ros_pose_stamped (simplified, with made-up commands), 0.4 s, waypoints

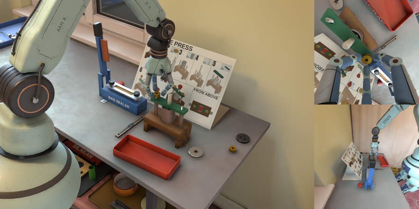R 438 -92 921, 0 0 -100, -33 94 0, 31, tips 0 -24 147, 20 12 146, -20 12 146. Base. Camera -400 -683 1586, 67 47 -58, 60 -80 5
pose: {position: {x: 0.4383, y: -0.0922, z: 0.9214}, orientation: {x: 0.167, y: -0.986, z: 0.000, w: 0.002}}
gripper: {position: 0.0313}
thumb: {thumb_x: 0.0000, thumb_y: -0.0236, thumb_z: 0.1465}
index: {index_x: 0.0202, index_y: 0.0121, index_z: 0.1463}
middle: {middle_x: -0.0204, middle_y: 0.0120, middle_z: 0.1463}
base: {forward: 0.0000, left: 0.0000, turn_left: 0.000}

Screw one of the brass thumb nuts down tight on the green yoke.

pose: {position: {x: 0.4384, y: -0.0922, z: 0.9148}, orientation: {x: 0.464, y: -0.886, z: 0.000, w: 0.002}}
gripper: {position: 0.0213}
thumb: {thumb_x: 0.0000, thumb_y: -0.0186, thumb_z: 0.1465}
index: {index_x: 0.0162, index_y: 0.0101, index_z: 0.1463}
middle: {middle_x: -0.0164, middle_y: 0.0100, middle_z: 0.1463}
